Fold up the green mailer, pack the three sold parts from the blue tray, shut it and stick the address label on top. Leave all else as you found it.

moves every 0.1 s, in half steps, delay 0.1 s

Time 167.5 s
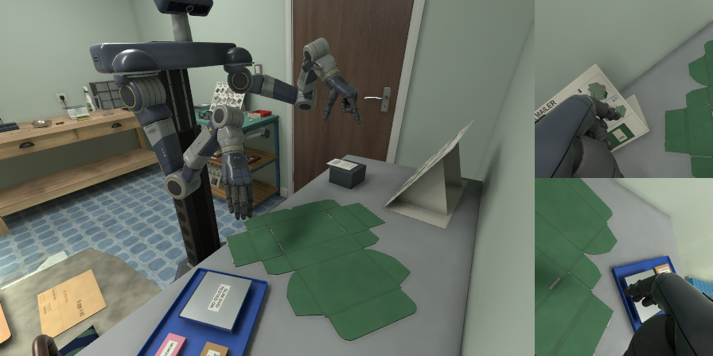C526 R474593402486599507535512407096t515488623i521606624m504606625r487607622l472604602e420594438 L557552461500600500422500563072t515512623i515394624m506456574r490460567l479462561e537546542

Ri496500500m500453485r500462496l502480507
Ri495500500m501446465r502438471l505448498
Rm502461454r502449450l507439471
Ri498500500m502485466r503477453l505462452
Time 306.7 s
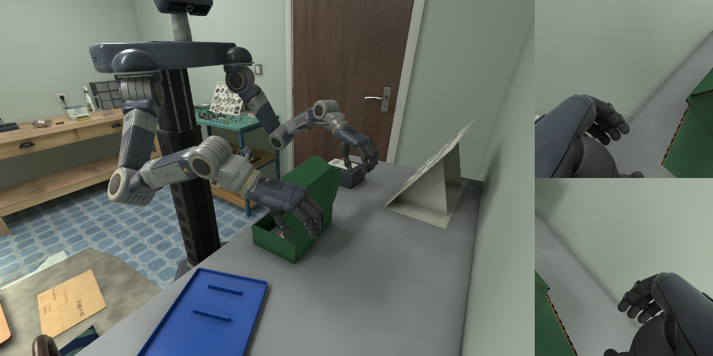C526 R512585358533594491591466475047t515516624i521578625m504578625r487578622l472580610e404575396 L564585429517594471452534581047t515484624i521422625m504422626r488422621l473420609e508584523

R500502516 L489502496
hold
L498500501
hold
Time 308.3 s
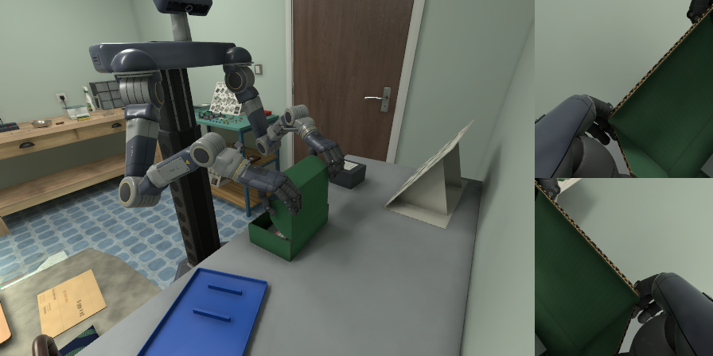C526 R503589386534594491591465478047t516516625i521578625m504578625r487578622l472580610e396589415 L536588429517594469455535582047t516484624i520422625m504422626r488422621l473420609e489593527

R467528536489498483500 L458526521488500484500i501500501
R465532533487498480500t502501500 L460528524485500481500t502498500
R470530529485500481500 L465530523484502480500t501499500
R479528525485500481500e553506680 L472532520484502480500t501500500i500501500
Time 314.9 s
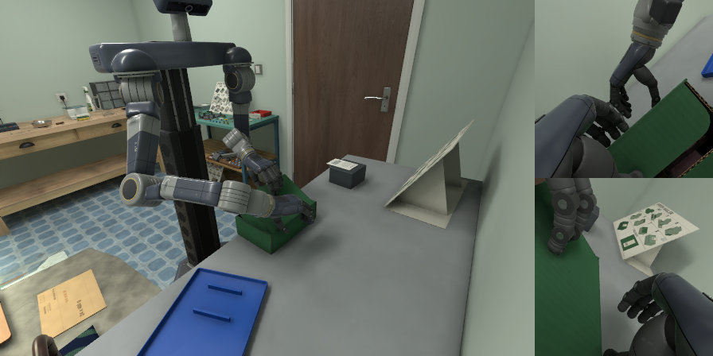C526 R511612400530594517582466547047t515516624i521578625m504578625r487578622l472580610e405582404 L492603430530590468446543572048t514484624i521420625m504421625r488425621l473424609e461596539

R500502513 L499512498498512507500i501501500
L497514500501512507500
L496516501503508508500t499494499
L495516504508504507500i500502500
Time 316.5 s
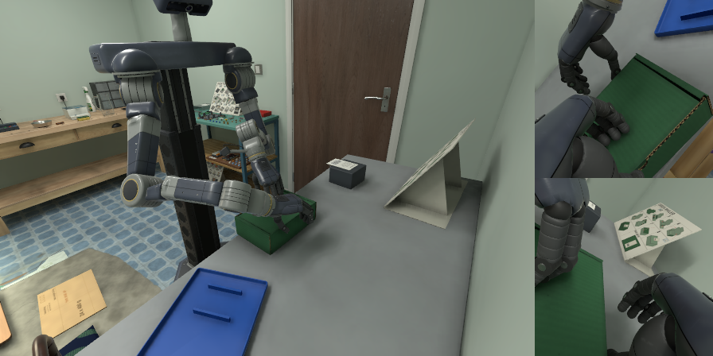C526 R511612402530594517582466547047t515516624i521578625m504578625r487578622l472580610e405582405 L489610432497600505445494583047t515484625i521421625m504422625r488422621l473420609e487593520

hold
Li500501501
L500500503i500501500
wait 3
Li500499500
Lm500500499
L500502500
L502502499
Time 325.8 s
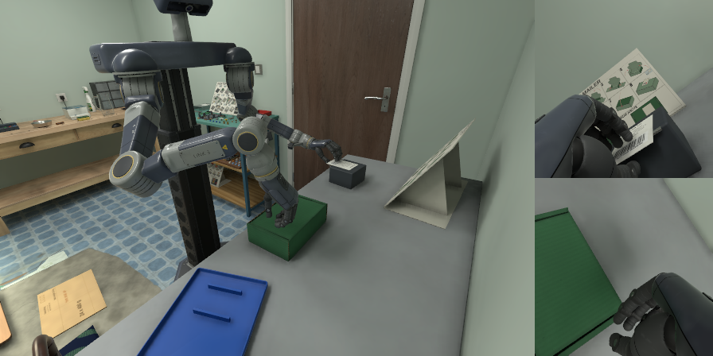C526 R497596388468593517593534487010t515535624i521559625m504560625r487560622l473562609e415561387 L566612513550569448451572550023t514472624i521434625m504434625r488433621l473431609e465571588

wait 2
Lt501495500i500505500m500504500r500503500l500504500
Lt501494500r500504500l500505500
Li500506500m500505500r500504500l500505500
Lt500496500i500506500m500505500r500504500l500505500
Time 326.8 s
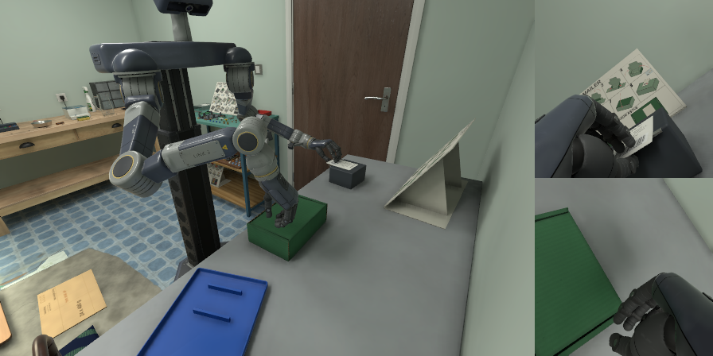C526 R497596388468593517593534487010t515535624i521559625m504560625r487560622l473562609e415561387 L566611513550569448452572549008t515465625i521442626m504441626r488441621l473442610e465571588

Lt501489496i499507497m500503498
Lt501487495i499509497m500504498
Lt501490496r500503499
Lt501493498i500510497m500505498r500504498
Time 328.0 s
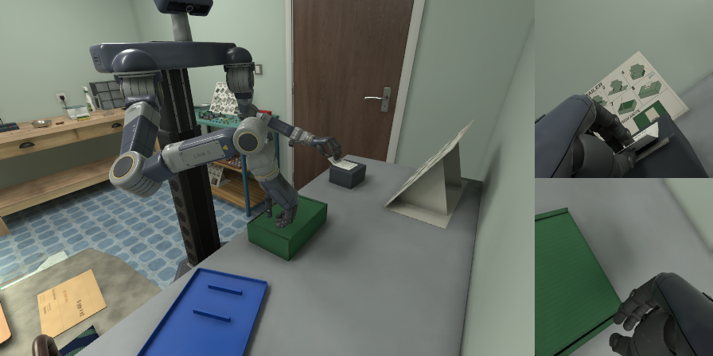C526 R497596388468593517593534487010t515535624i521559625m504560625r487560622l473562609e415561387 L567606512550569448452572550000t515458623i521447625m504446624r487449620l473446610e466568590

L504448492501500502500l500501500
L510438487504500505500i499507497m501503499l500502500
L513432484507500505500
L509432480505500503500
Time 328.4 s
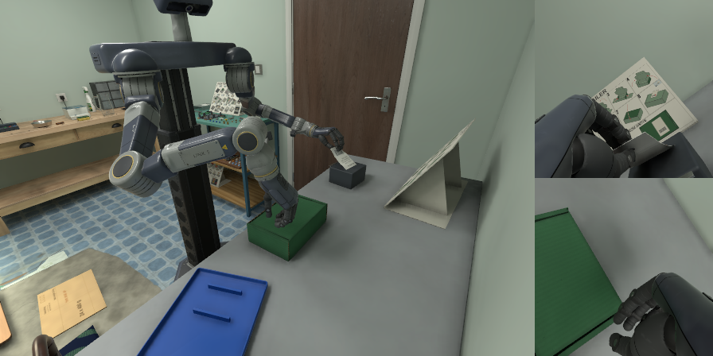C526 R497596388468593517593534487010t515535624i521559625m504560625r487560622l473562609e415561387 L569593510548572450449569552000t515458623i520447625m504446624r487448621l473448610e473558596

L495444468502500503500
L477462452501498502500
L458480434500496500500
L441494419499496498500
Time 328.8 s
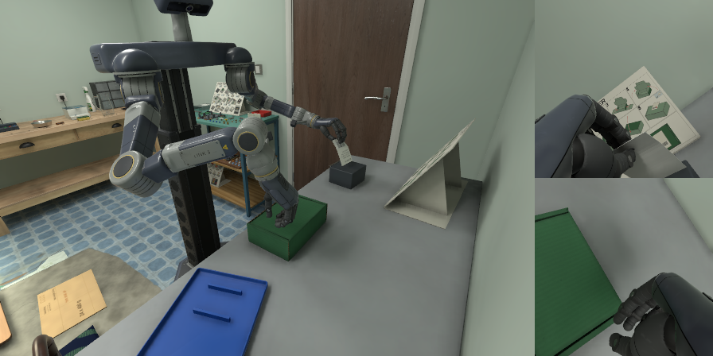C526 R497596388468593517593534487010t515535624i521559625m504560625r487560622l473562609e415561387 L565585499547574452447567552000t515458623i520447625m505446624r487448621l473449610e478555597

L436498413499496496500
L436498413498496497500
L436500413499496498500e491576441
L436500413499496498500e491574433
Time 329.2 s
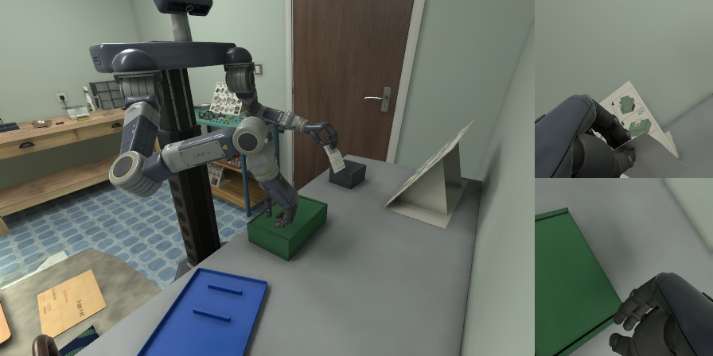C526 R497596388468593517593534487010t515535624i521559625m504560625r487560622l473562609e415561387 L551585479550573453447569550000t515458623i520447625m505446624r487448621l473449610e475572586

L436500413499496498500e485574423
L435500414499496498500e480568416
L433500412499496498500e483558414
L436500413499496498500e487548413
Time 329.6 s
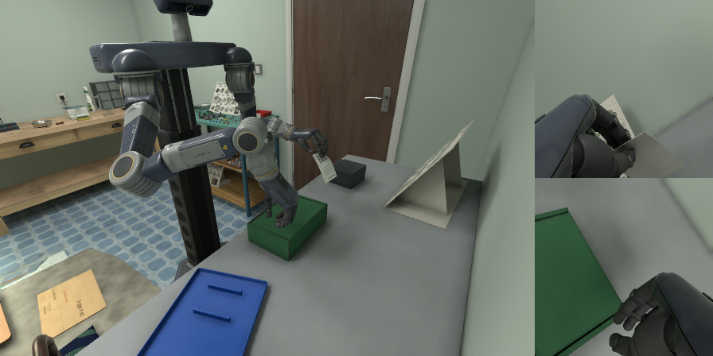C526 R497596388468593517593534487010t515535624i521559625m504560625r487560622l473562609e415561387 L537585460553571454446570547000t515458623i520447625m505446624r487448621l473449610e471587568

L436500413499498498500e490540413
L436500413499498498500e490534413
L435500414499496498500e489528412
L436500416499496498500
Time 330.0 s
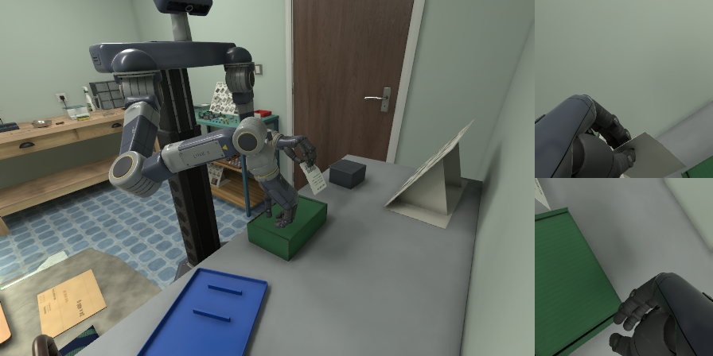C526 R497596388468593517593534487010t515535624i521559625m504560625r487560622l473562609e415561387 L523585440555570455446571545000t515458623i520447625m505446624r487448621l473449610e469595548

L440504418496498495500
L444510419492498493500
L447520427485498484500
L455528436481500476500
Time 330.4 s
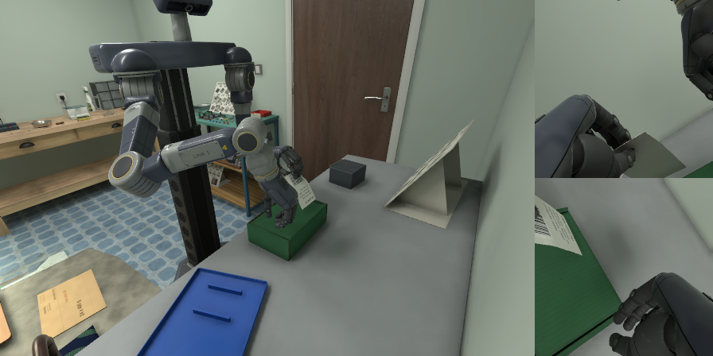C526 R497596388468593517593534487010t515535624i521559625m504560625r487560622l473562609e415561387 L511587421561563453450578538000t515458623i520447625m505446624r487448621l473449610e465597533

L463526450483502478500
L476518466486502483500
L488508484493500491500
hold
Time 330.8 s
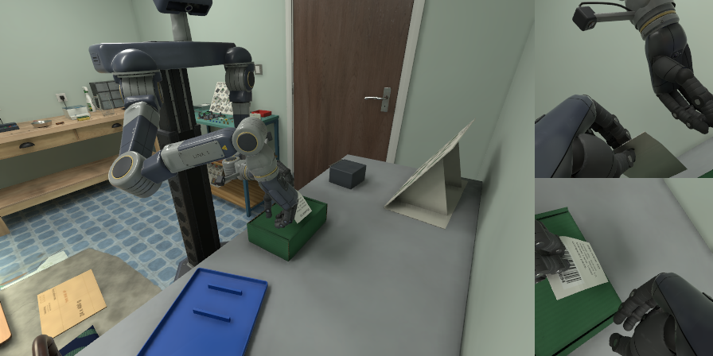C526 R497596388468593517593534487010t515535624i521559625m504560625r487560622l473562609e415561387 L505591413568550447461587531000t515458623i520447625m505446624r487448621l473449610e463597527

L500498503
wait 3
L501500504
hold
L501498504
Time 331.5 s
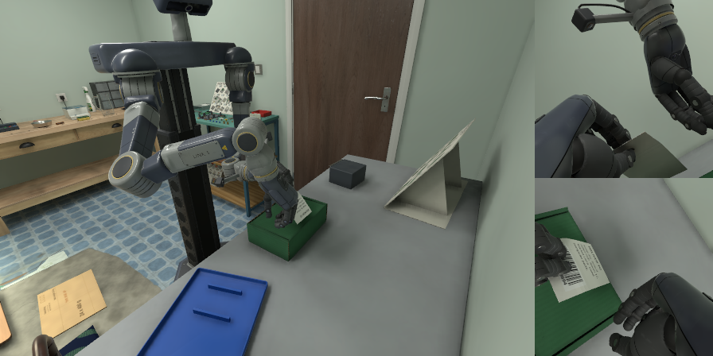C526 R497596388468593517593534487010t515535624i521559625m504560625r487560622l473562609e415561387 L505591413568550447461587531000t515458623i520447625m505446624r487448621l473449610e463597527

hold
hold
hold
L497516505
R502500506 L493532508
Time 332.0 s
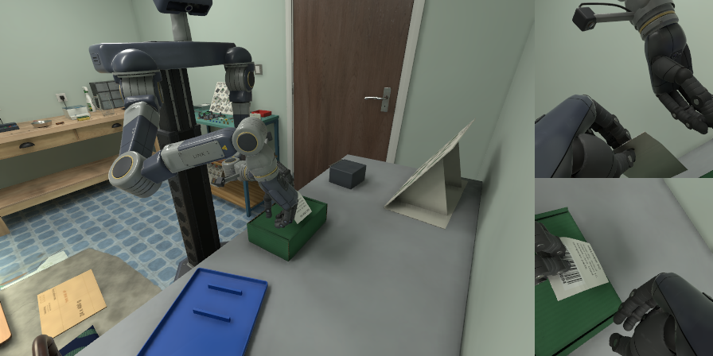C526 R497596388468593517593534487010t515535624i521559625m504560625r487560622l473562609e415561387 L506591413568550447461587531000t515458623i520447625m505446624r487448621l473449610e463597528

R514504517500498500500 L487536510
R526510533500494500500 L483534514
R541516549500490500500 L482532516501500502500
R550522560500488500500e546496512 L484530515502500503500
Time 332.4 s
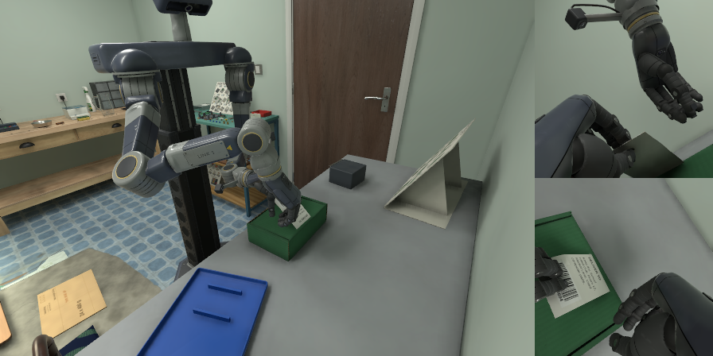C526 R501598393468593516593534490010t515534624i521559625m504560625r487560622l473562609e420562389 L503599415568550447461587531000t515458623i520447625m505446624r487448621l473449610e464597530

R544532559500490500500e540500515 L486530514504500505500
R530538550 L487526513505500506500
R516534536 L489522509506500508500
R506526521 L491518507506500508500
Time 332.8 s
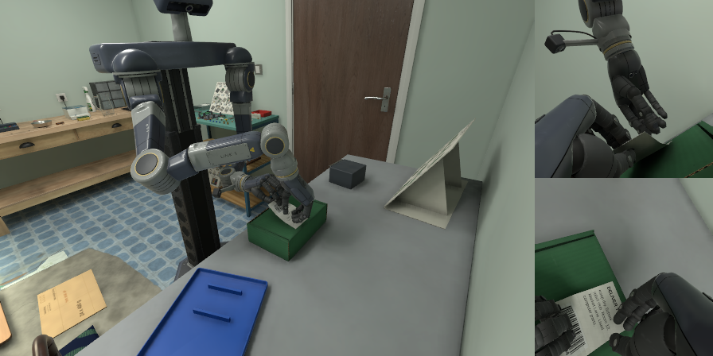C526 R510605404466593514594535495010t515534624i521559625m504560625r487560622l473562609e426563392 L500606418566554448457584534000t515458623i520447625m505446624r487448621l473449610e465597532

R501522507 L494510505
R500520503
R500510503
hold
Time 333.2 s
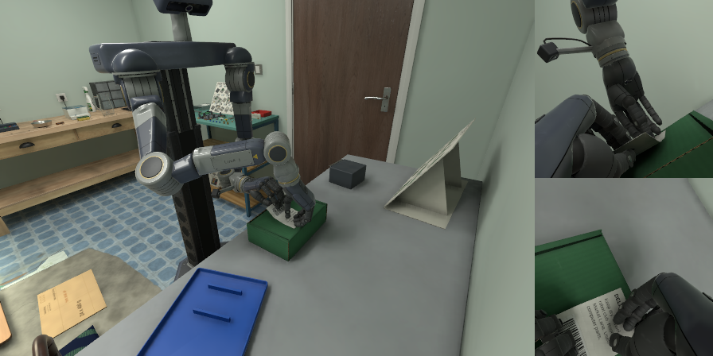C526 R511609406467593514594534495009t515534624i521558625m504558624r487559621l473562609e426565393 L499608418565557449455582535000t515458623i520447625m505446624r487448621l473449610e465597532

hold
hold
Ri500502501m500503502 Lt501495498i500506498m500502499
Rm500504502 Lt500498500i500502500m500501500
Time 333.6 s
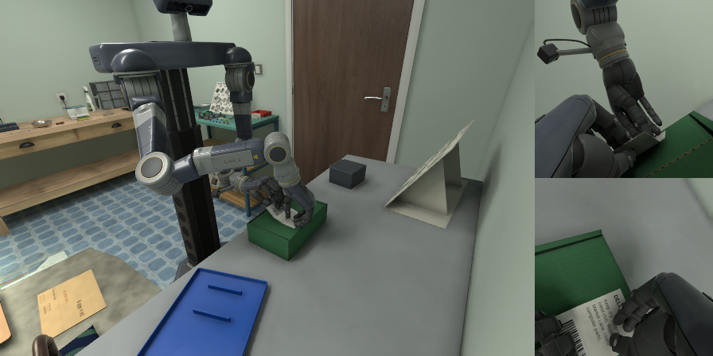C526 R511609406467593514594534495008t515534624i521558625m504557624r487559621l473562609e426565393 L499608418565557449455582535000t515458623i520447625m505446624r487448621l473449610e465597532

Lt500501500i500499500m500499500r500499500l500499500
Rm500505502 Lt500502500i500498500m500498500r500497500l500497500
Ri501503501r501502500 Lt500503500i500496500m500496500r500496500l500496500
Rm500505502 Lt500505500i500495500m500495500r500495500l500495500
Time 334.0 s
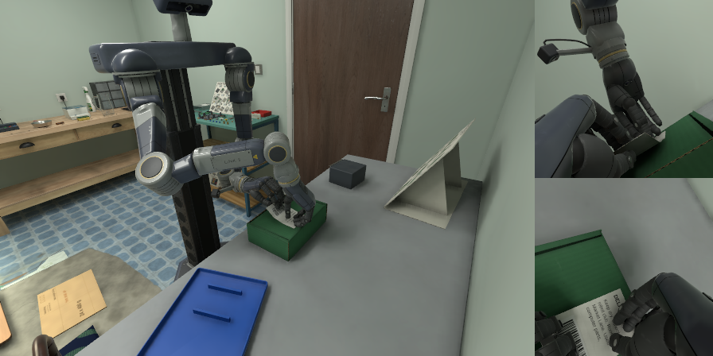C526 R511609406467593514594534495008t515534625i521558625m504558625r487559622l473562609e426565393 L499608418565557449455582535000t515460623i520446625m505444624r487446621l473447609e465597532

Lt500508501i500493500m500494501r500492500l500489500
Rm500506502 Lt500509501i500494500r500493501l499491500
Ri500504501r499501501 Lt501509501m500497501l500494500
Li501498500l500497500
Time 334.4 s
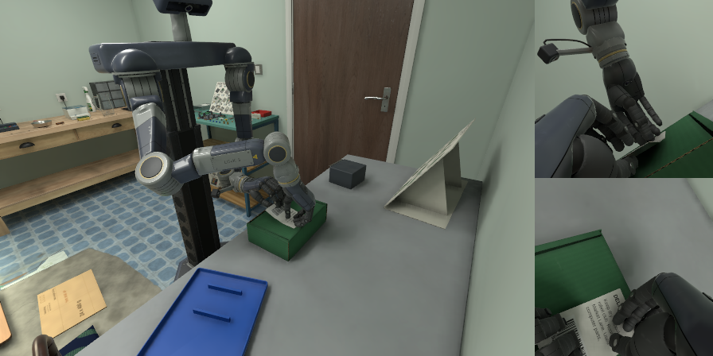C526 R511609406467593514594534495009t515534625i521558625m504558625r488560621l473562609e426565393 L499608418565557449455582535016t515469624i520438625m505438625r487438621l473436610e465597532

Rm499506503 L497498502t500505500r500499500
Ri500504500m499506503 L484500512501500502500
Rm499507503 L470500524502500503500
L468498530505502506500
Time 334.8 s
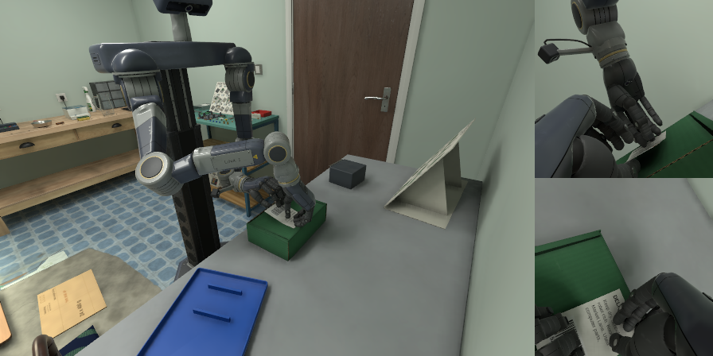C526 R511609406467593514594534495009t515534625i521559625m504557625r487560622l473562609e426565393 L497608420564558450454582536018t516471624i521437625m505437625r487436622l473434610e466597534

Ri500504501m500508503 L479494535506504508500
Rm500508503r500501500 L501486540511512511500t499503501
Rm500509503r500499500 L526480543516520518500
Ri500502501 L540478545518524519500t500499501e532484569
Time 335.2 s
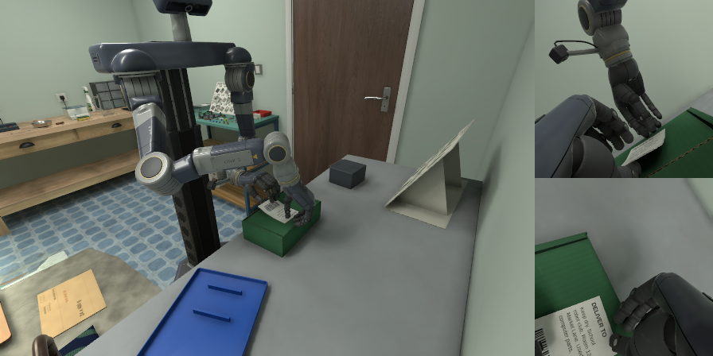C526 R510609406467593514594534495010t515534625i521560625m504558625r487561622l473562609e426565393 L495606428556566450451575544022t515474625i521437625m505437625r487436622l473434610e471596544

Rr500499500 L546480542519524518500t500498500
Rm500509504 L557486537522514521500t500497500
L566498529523504523500t499497500
L550512519518502516500t499497500
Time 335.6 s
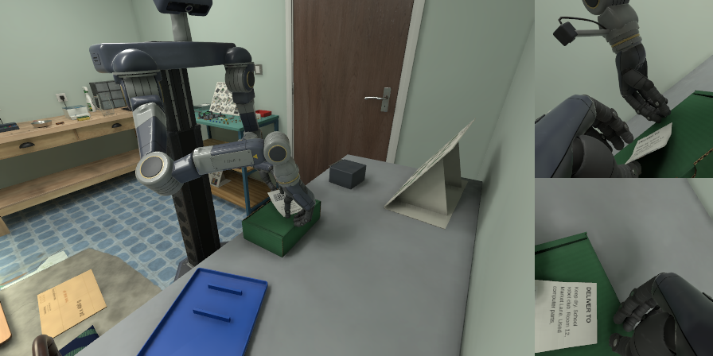C526 R511609406467593514594534495010t515534625i521560625m504558625r487560622l473562609e426565393 L506604436538581456447558562020t515472625i521437625m505437625r487436622l473434610e472593553

R496506501 L530522509513502510500
R482506512i500502501m499510504 L514532504511500507500
R467506526 L504534502t500499499
R456508535i500500501 L498522501501500502500
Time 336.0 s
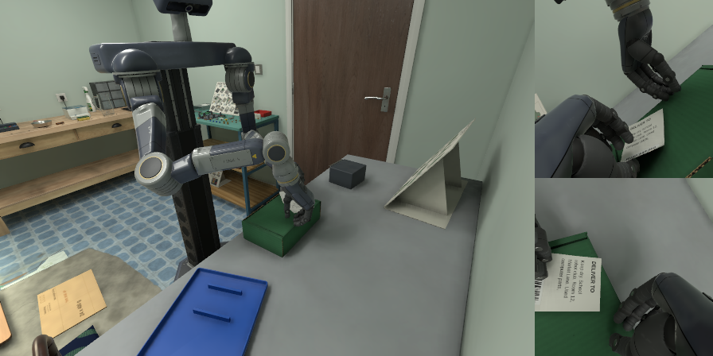C526 R509609407468594514594533495012t515534625i521562626m504561626r487560622l473562609e424567393 L512609438531588463444548567016t514468624i521437625m505437625r487436622l473434610e471594552

R453510534i500498500e467520503 Lt501502500
R455510533m500505503 L502512499t502506501
R455510533i500498499 Lt502508502
R462510535m500504502
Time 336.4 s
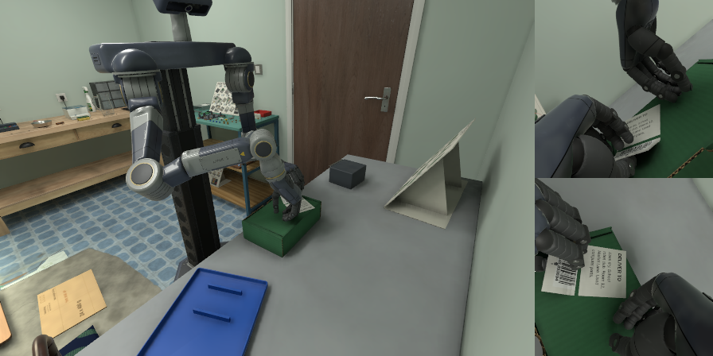C526 R500609415468594513594533495012t515534625i521560626m504562626r487560622l473562609e416571394 L512610439530588463444548567012t514464622i521437625m505437625r487436622l473434610e471594552

R474508538 Lt502509503
R495508539 Lt502510503
R517506538m500505502 Lt502511503
R531504516 Lt502512503
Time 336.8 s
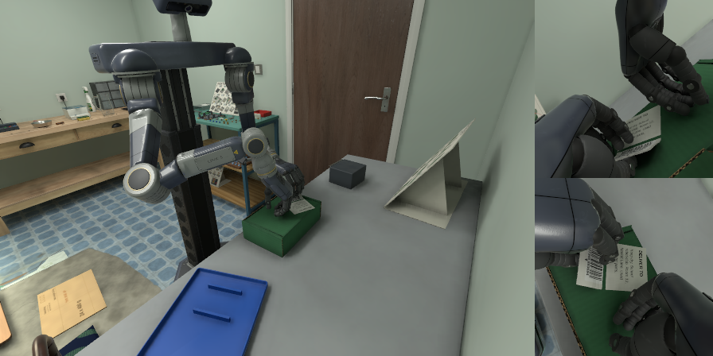C526 R497610422467594514594533495010t515534625i521559626m504559625r487560622l473562609e417573396 L512610439530588463444548567013t514465623i521437625m505437625r487436622l473434610e471594552

R538504493 Lt503513503
R541502478m500507503 Lt503514503
R539502469e531476491 Lt503515503
R541504465m500508504r500501500 Lt503515504
